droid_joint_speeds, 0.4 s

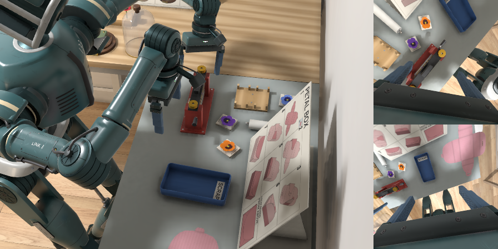R joints 108 22 -70 91 -71 115 -104, 410 -74 367, 0 0 -100, 0 -100 0, 110. L joints 75 73 -64 117 106 -91 -8, 377 271 192, -2 -31 -95, -79 -58 21, 110. Torso joints 367. Base. Camera 765 -936 1305, -23 65 -73, 95 31 -3

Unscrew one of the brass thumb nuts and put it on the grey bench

[-0.01, 0.00, 0.00, 0.01, 0.00, -0.01, 0.00, 0.00, 0.56, -0.37, -0.69, 0.06, -0.19, 0.02, -0.33, 0.00, 0.005, 0.000, 0.000, 0.000]
